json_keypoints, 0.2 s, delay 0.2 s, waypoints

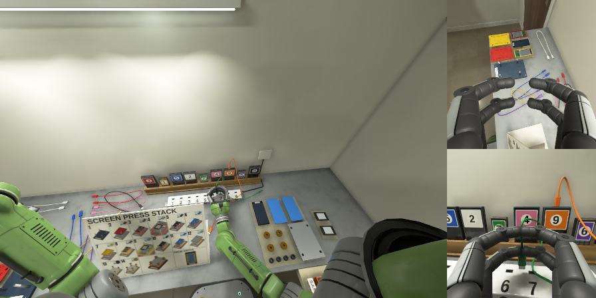R 548 -41 99, 100 4 8, 4 -100 2, 0, tips 19 -5 131, 18 5 132, -18 8 132, -18 -7 132. L 357 592 328, 16 62 -77, 97 -26 0, 20, tips 18 18 131, 18 -18 130, -18 -18 130, -18 18 130. Base. Camera 113 -11 805, 71 -11 -69, -15 -99 0
{"right": {"points": [428.3, -45.8, 89.3, 547.4, -30.6, 98.6, 548.2, -50.5, 99.1], "thumb": [18.6, -5.2, 131.0], "index": [18.4, 5.2, 131.6], "middle": [-18.4, 7.7, 131.6], "ring": [-18.4, -7.0, 131.8]}, "left": {"points": [337.5, 517.2, 420.0, 376.3, 586.8, 328.2, 337.7, 597.0, 328.3], "thumb": [18.4, 18.1, 130.7], "index": [18.4, -17.8, 130.4], "middle": [-18.4, -17.8, 130.4], "ring": [-18.4, 17.8, 130.4]}, "base": [0.0, 0.0, 0.000]}

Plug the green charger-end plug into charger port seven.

{"right": {"points": [428.7, -48.3, 82.7, 547.6, -32.2, 92.1, 548.6, -52.4, 92.6], "thumb": [18.9, 18.8, 108.2], "index": [18.4, -29.2, 95.0], "middle": [-18.4, -27.2, 95.8], "ring": [-18.4, 28.2, 95.9]}, "left": {"points": [337.8, 517.0, 420.0, 376.5, 586.7, 328.1, 338.1, 596.9, 328.2], "thumb": [18.4, 19.0, 130.9], "index": [18.4, -18.7, 130.7], "middle": [-18.4, -18.7, 130.7], "ring": [-18.4, 18.8, 130.7]}, "base": [-0.5, 0.1, 0.000]}
